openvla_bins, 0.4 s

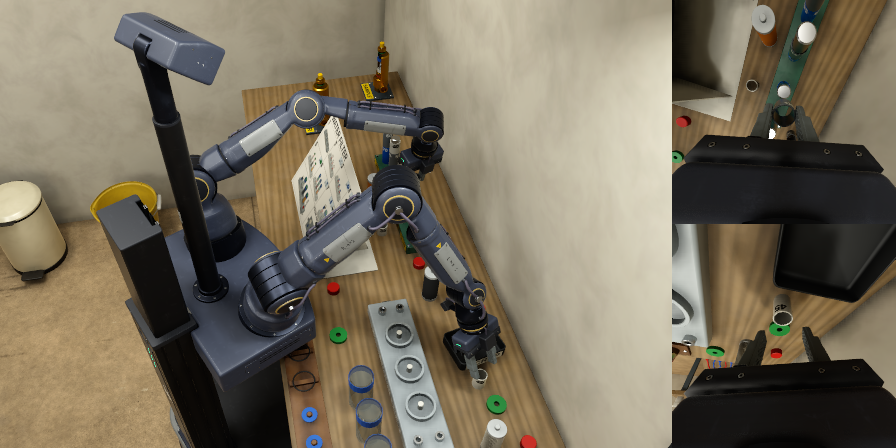R 350 337 1502, 28 85 45, 76 -48 44, 52. L 222 -129 1777, -7 54 84, 90 -32 28, 31. Base. Camera 1416, -2 -68 -73

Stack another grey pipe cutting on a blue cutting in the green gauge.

127 128 127 129 129 127 121 125 126 135 129 127 129 0 128 128 128
